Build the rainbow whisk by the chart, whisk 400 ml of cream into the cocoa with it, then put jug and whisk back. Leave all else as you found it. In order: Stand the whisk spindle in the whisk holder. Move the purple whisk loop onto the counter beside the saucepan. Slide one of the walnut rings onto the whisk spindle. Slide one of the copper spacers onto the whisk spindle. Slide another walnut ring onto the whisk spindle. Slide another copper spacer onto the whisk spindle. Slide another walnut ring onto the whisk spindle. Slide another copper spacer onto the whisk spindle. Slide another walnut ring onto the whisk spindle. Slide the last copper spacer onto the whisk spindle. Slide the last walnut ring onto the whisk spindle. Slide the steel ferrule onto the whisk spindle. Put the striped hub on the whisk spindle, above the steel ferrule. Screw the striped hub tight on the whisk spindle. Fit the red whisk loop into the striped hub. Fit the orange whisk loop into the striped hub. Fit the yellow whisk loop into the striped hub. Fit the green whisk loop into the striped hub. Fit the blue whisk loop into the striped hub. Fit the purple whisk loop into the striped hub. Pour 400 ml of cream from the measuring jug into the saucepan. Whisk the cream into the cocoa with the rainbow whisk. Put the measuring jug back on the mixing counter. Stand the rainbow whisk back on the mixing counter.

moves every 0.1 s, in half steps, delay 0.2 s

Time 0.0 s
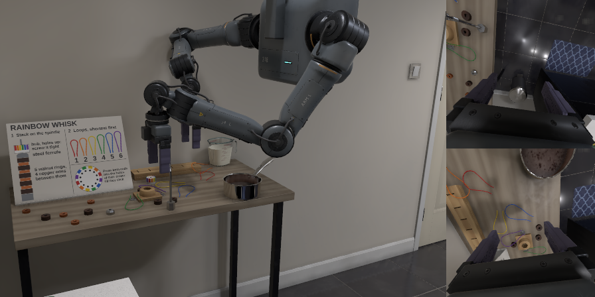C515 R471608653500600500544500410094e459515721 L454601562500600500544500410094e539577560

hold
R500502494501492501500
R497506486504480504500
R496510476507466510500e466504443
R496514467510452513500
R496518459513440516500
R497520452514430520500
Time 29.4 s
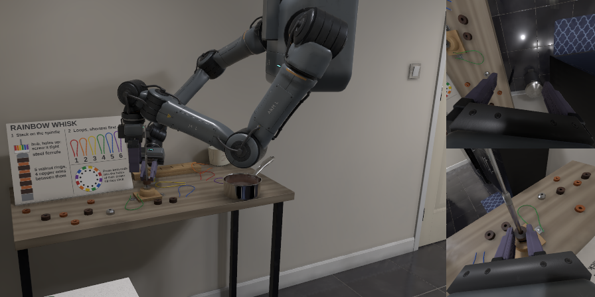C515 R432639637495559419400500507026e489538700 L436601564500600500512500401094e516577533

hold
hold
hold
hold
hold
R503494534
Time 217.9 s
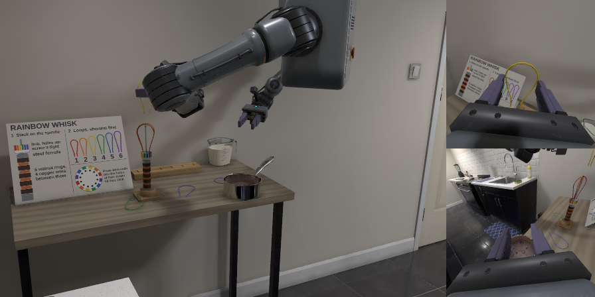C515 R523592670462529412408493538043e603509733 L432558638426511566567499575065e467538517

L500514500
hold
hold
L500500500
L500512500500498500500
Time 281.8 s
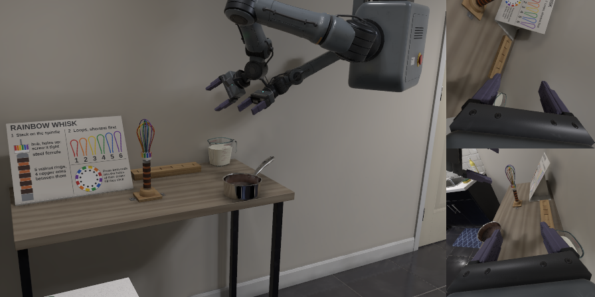C515 R525589719428543445439500579080e642524768 L490571674428557539461420545080e514488590

R500538500e500540500 L500538500e500540500
R500540500e500540500 L500538500e500540500
R500538500e500540500 L500538500e500540500
R500538500e500540500 L500540500e500540500
R501540501e500540500 L500540500e500540500
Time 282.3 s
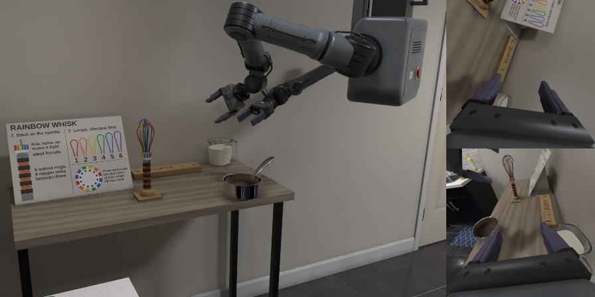C515 R525601719428543445439500579080e642535768 L490582674428557539461420545080e514500590

R501540501e500540500 L500538500e500540500
R500534500e501536501 L500534500e501536499
R500524500e501530501 L500524500e503528497
R500510500e501516501 L500510500
hold
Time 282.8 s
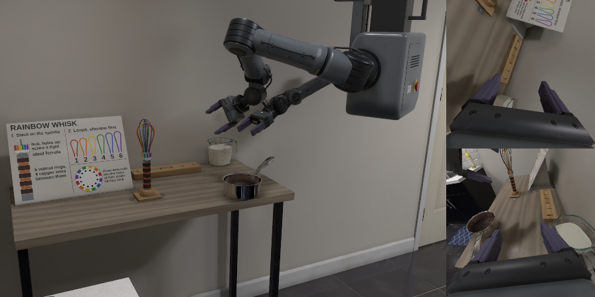C515 R525611719428543445439500579080e643546768 L490592674428557539461420545080e514510589

hold
hold
hold
R499506507501512499500 L500502500
R497512517500526497500
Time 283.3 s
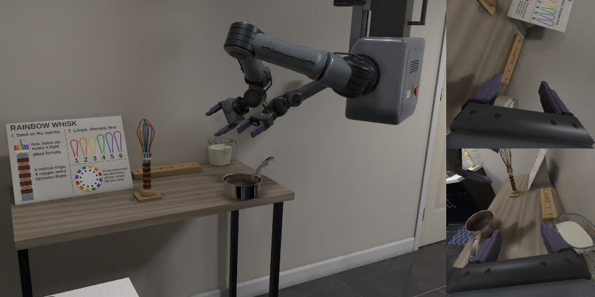C515 R525611719428543445439500579080e643546768 L490593674428557539461420545080e514510589

R497516525501538496500
R496520533501550496500
R496524541501562493500
R500530545501570493460
R501530550501574493460e482526490
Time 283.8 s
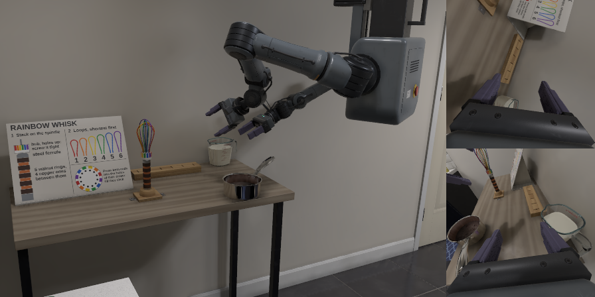C515 R524616726416546472469501595080e647550768 L490593674428557539461420545080e514510589

R503532551500576492460
R504530550499576490500
R507530547497574492462
R508526542499568493500
R507524538499560493500
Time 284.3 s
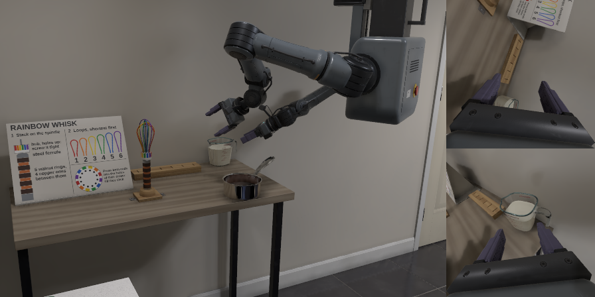C515 R525624740422554532538501592053e638560764 L490593674428557539461420545080e514510589

R498526535499548496500
R491530537500536497500
R483530534500520497500
R480526528
R486516517
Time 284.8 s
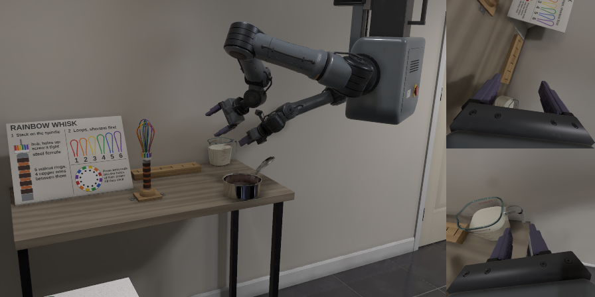C515 R525631750446557562575500566036e630573754 L490593674428557539461420545080e514510589

hold
hold
hold
hold
hold
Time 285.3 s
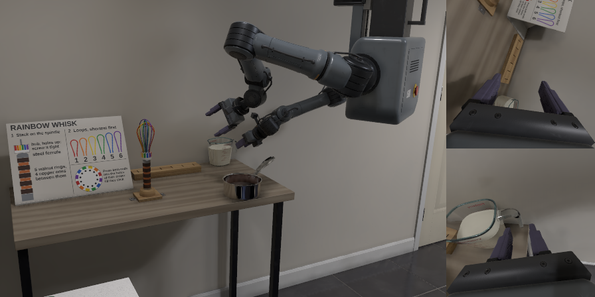C515 R523634753447557562576499565036e629573754 L490593674428557539461420545080e514510589

hold
R499500499
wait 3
R494510511499498501494
R486520523499494501500
R483520525
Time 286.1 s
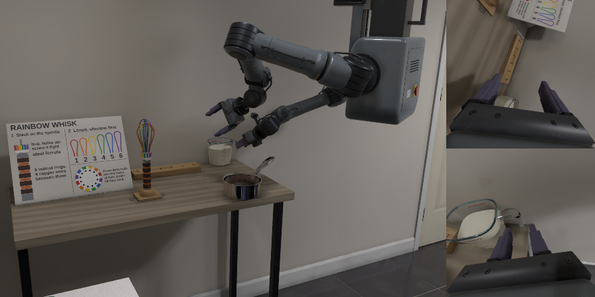C515 R522635753447557562576500565036e629572754 L490593674428557539461420545080e514510589

R483516520
R484518515
R486516517
R486516517
R486514514
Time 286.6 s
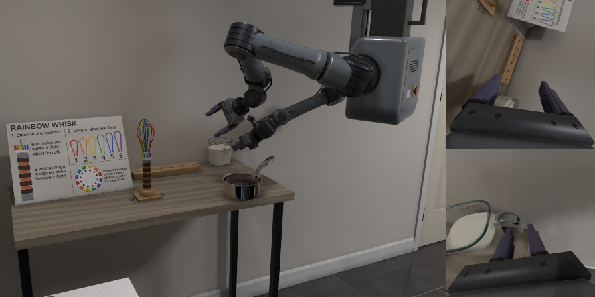C515 R518640759445557561574500567030e625572753 L490593674428557539461420545080e514510589

R491508508
hold
hold
R500500500500500500470
hold
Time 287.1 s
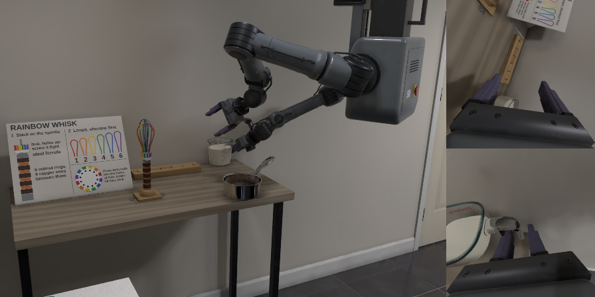C515 R516642762445557561574500567030e624572752 L490593674428557539461420545080e514510589

hold
hold
hold
hold
hold
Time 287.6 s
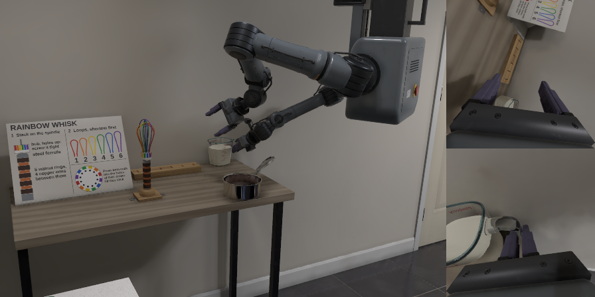C515 R516643762445557561574500567011e624572752 L490593674428557539461420545080e514510589

hold
hold
hold
hold
hold
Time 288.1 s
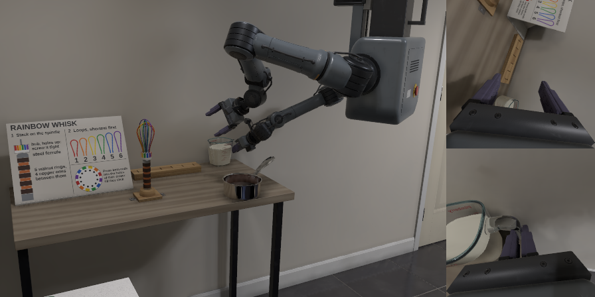C515 R516642762445557561574499567011e623572752 L490593674428557539461420545080e514510589

hold
hold
hold
hold
hold
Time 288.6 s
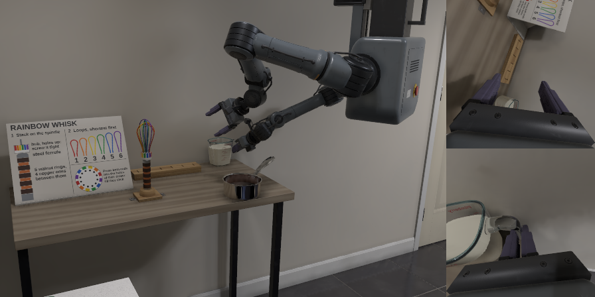C515 R516642762445557561574499567011e623572751 L490593674428557539461420545080e514510589

hold
hold
hold
hold
hold
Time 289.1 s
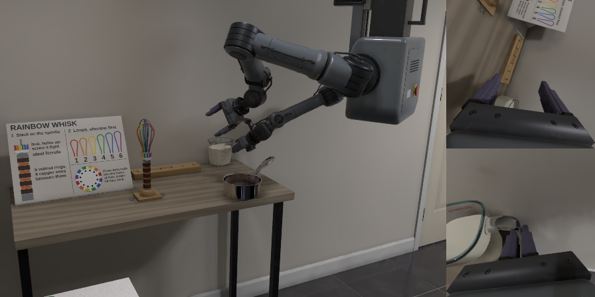C515 R516642762445557561574499567011e623572751 L490593674428557539461420545080e514510589

hold
hold
R501492496
R504486490
R504478487
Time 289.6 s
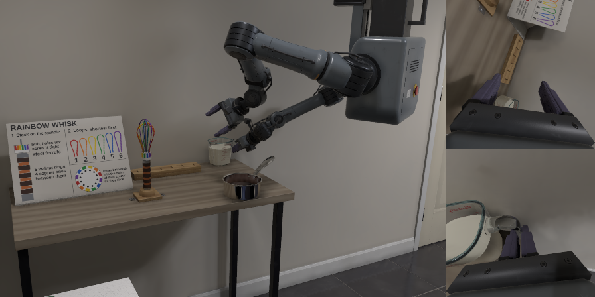C515 R516642762446557561574498567011e624572752 L490593674428557539461420545080e514510589

R503474486
R501474487
R504474487
R503482492
hold
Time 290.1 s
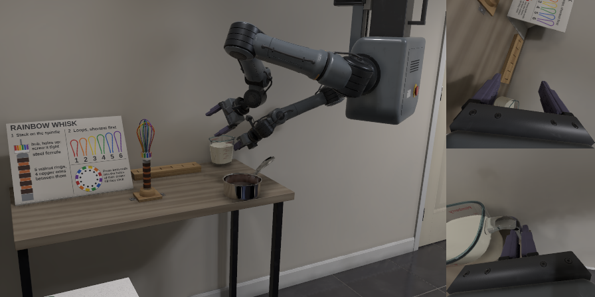C515 R518637758446558561574498567011e625572753 L490593674428557539461420545080e514510589

hold
R497494497496500507500
R499494499
R499494501496500507500
R497494500496500507500
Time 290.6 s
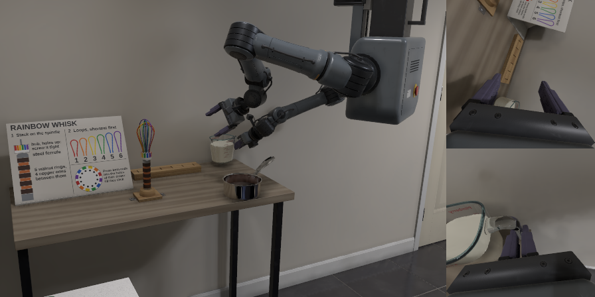C515 R518637757446558561574499567011e626571753 L490593674428557539461420545080e514510589

R497494500
R499494499
R504490487
R509484475497498506500
R506482463496492507500
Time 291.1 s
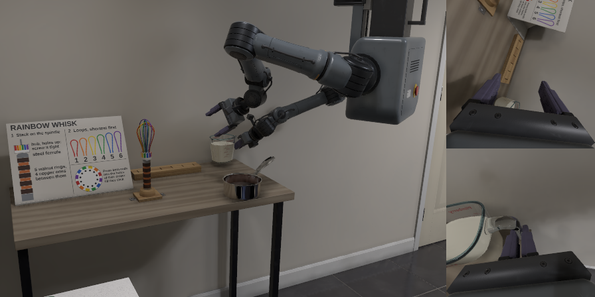C515 R519636756445558561574500567011e626572753 L490593674428557539461420545080e514510589

R500484458497486506500
R492488458497480506500
R485492459497476506500
R482496459497474506500
R482496459497474506500
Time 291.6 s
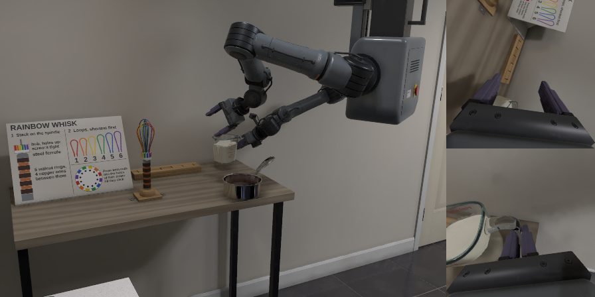C515 R518634745436557551563500578011e627568755 L490593674428557539461420545080e514510589

R483496460497472503500
R483496460496472504500
R483496460497474506500
R485496459496474504500
R483494457496474504500
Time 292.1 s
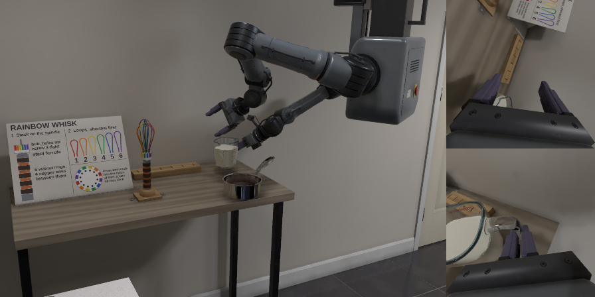C515 R514634734424556534540500592011e625563757 L490593674428557539461420545080e514510589

R485494459496474504500
R485496459496474504500
R485496459496474504500
R485496459494474503500
R487496459494474503500
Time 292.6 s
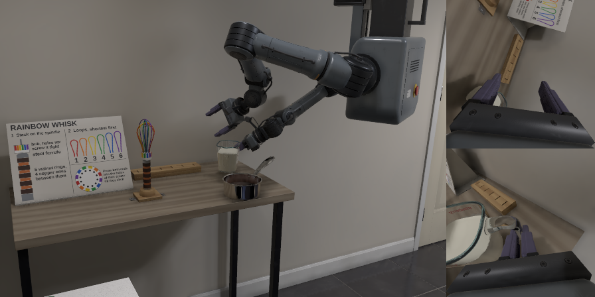C515 R509634722418555513516499599011e623561756 L490593674428557539461420545080e514510589

R487496459494474503500
R486496460496474501500
R487496465496476501500
R490494467496480501500
R493496473494484500500
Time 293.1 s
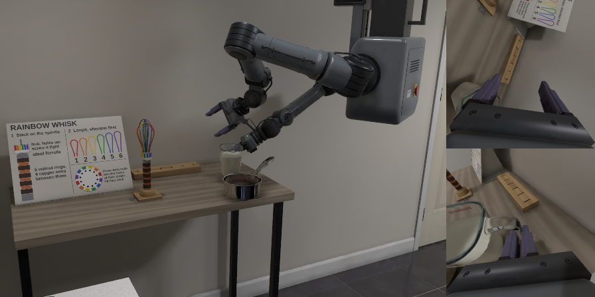C515 R506635711417555493490499600011e620559755 L490593674428557539461420545080e514510589

R494496480493488501500
R497496492493494501500
R500496497493498499500
hold
R499494501493500499500
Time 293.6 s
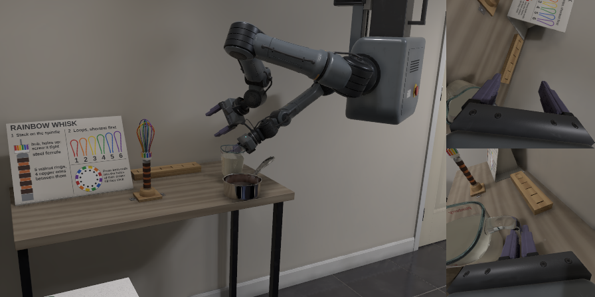C515 R505635707418555484481499598011e618559754 L490593674428557539461420545080e514510589

hold
hold
R500496500
hold
R499496499493500499500
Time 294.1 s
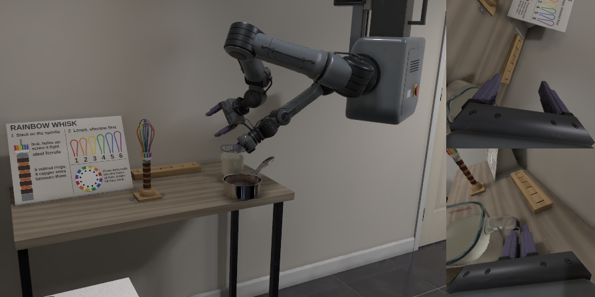C515 R505635707418555484481500598011e618559754 L490593674428557539461420545080e514510589

hold
hold
hold
R507494499508500500500
R513490499523502503500
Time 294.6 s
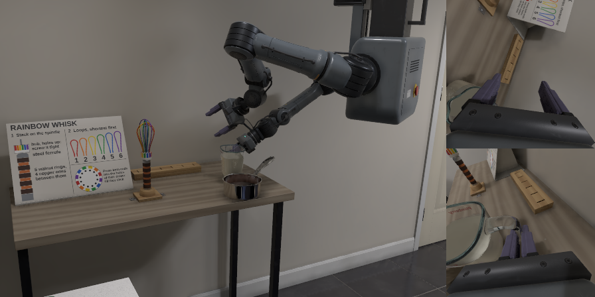C515 R504635707419556484481500598011e618559754 L490593674428557539461420545080e514510589

R511478492525500506500
R506464483524500507500
R503448477524500507500
R503438475523500506500
R503450480516500504500
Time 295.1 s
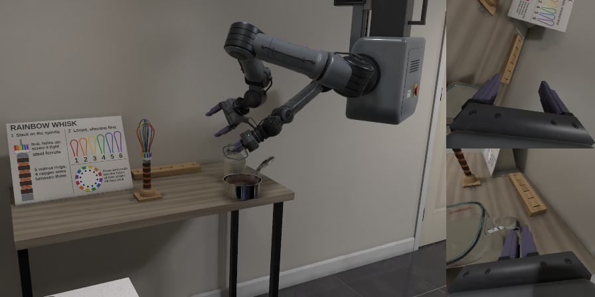C515 R507628704416554501482471594011e615554753 L490593674428557539461420545080e514510589

R501472487508500503500
R500482494506500503500
R500484494506500503500
R500488497504500501500
R500492497504500501500
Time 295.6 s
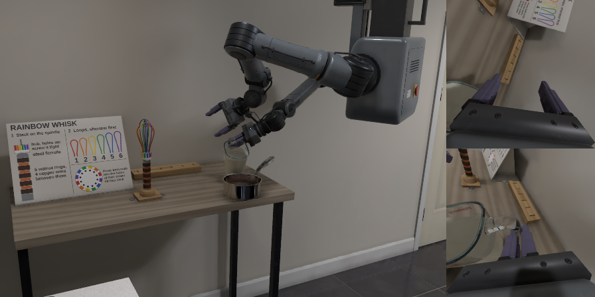C515 R508620701414551509483457589011e611550752 L490593674428557539461420545080e514510589

R500492497506500503500
R500492497506500503500
R501488496506500503500
R501484496506500503500
R500484494506500503500
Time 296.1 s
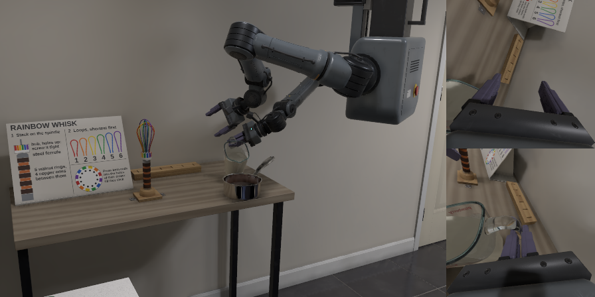C515 R508619700413548514484447584011e609548750 L490593674428557539461420545080e514510589

R499486496506500503500
R499488496506500503500
R501490496507500501500
R501488496507500501500
R500486494506500503500
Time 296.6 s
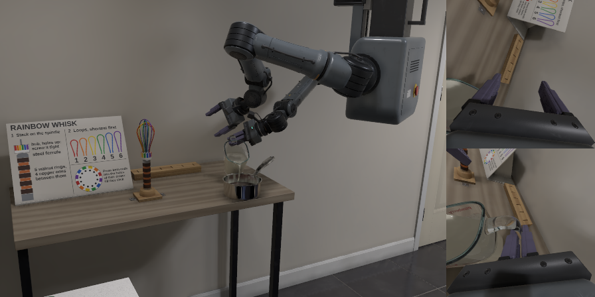C515 R508616699413545519485439578011e606546748 L490593674428557539461420545080e514510589

R500486492506500503500
R501486493507500501500
R501488493506500503500
R501488493507500504500
R500488492508500503500
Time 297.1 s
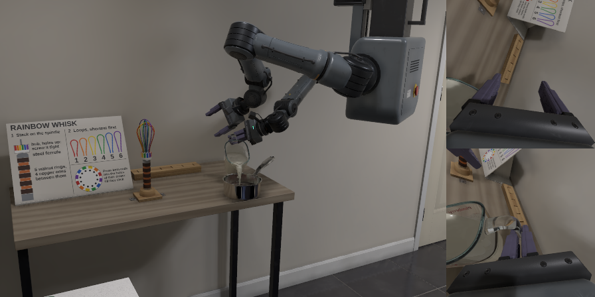C515 R508613697412541523487431571011e604544746 L490593674428557539461420545080e514510589

R500488492507500501500
R501486493506500503500
R501486493507500504500
R500486492508500503500
R500486489507500501500
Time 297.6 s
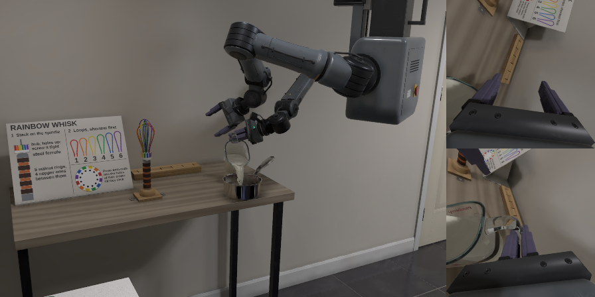C515 R509611695411536527489423563011e600542743 L490593674428557539461420545080e514510589

R501488490507500501500
R503488492508500503500
R501488490508498503500
R500488489508500503500
R501488490508500503500
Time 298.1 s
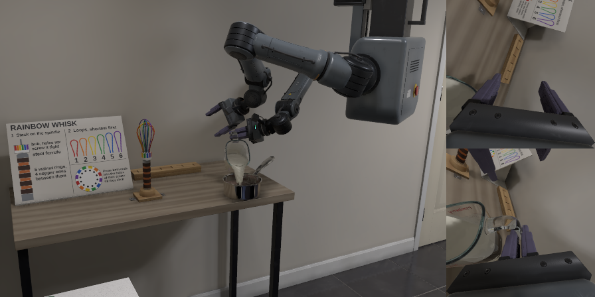C515 R509608692410531530489417554011e598540740 L490593674428557539461420545080e514510589

R503488489508500503500
R501488490508500503500
R500488489508500503500
R500488489508500503500
R501490487508500503500
